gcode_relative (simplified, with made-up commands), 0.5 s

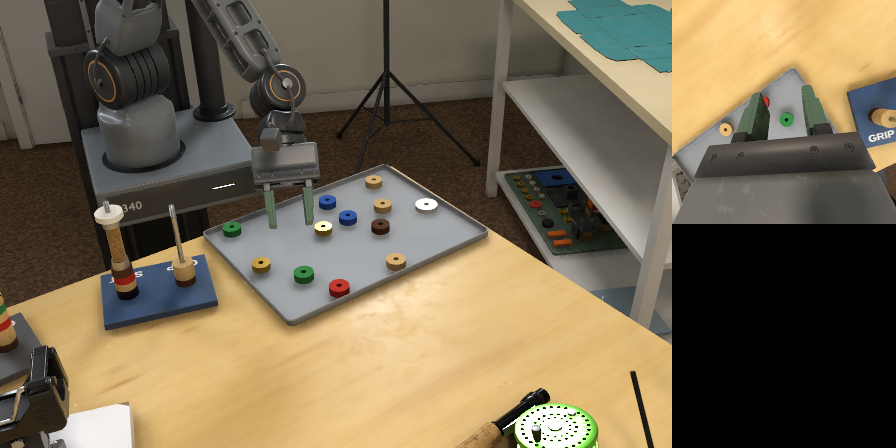R 507 155 143, 63 -16 -76, -23 -97 1, 42. Base. Camera 1396 -92 729, -79 28 -55, 36 93 -4

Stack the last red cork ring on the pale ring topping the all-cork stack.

G91 G1 X28.6 Y54.6 Z-63.4 A0.0 B-0.1 C13.7 S41.9
